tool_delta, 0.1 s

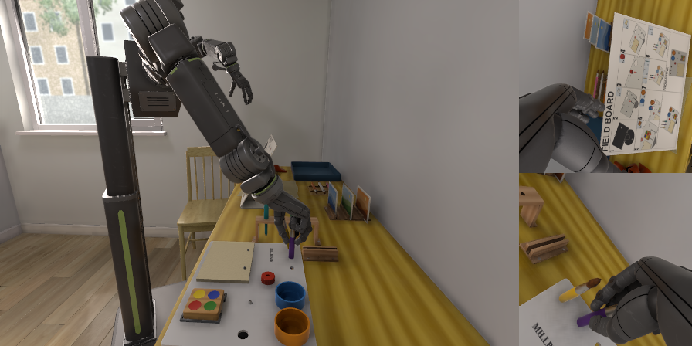R 67 272 494, 2 100 -3, 98 -2 21, 5, tips 13 29 104, 20 45 105, 4 50 105, -9 36 47, -18 35 43. L -96 -34 1234, -12 88 46, -80 -36 47, 81, tips 13 10 103, 18 -89 104, 3 -90 105, -11 -90 102, -24 -88 86. Base. Camera 406, 0 25 97, 100 0 0

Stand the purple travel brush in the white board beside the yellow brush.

R500500503500500500507t500496500i500506500m500504500r500500500l500500500 L500500500500500500500 B500500500
